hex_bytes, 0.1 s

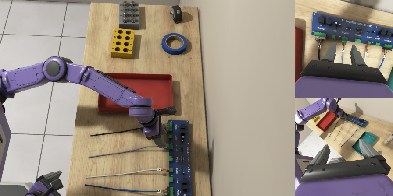R -173 1231 606, 48 61 63, 72 13 -68, 94. L 113 1482 938, 41 91 -1, -2 0 -100, 46. Camera 1559, 3 80 60, 100 -4 0

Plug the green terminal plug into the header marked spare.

8008008008008008000007FE80180880080080082B
